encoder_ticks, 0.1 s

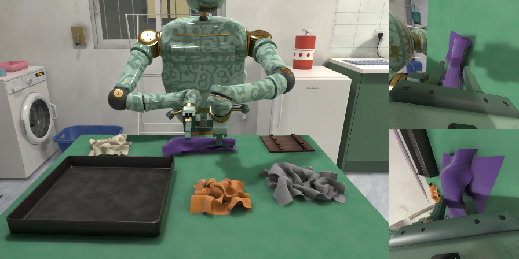R joints 60 21 -101 125 37 -131 53, 423 -43 41, 84 2 -55, -55 -3 -84, 39. L joints 79 15 -78 71 149 -136 22, 447 72 69, -55 -2 -84, 84 2 -55, 45. Torso joints 282. Base. Camera 1461 57 479, -93 -7 -36, -7 100 -1
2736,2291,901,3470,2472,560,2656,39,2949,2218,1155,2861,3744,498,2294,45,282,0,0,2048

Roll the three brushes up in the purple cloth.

2736,2291,901,3470,2472,560,2656,30,2972,2223,1150,2876,3753,497,2307,49,282,0,0,2048
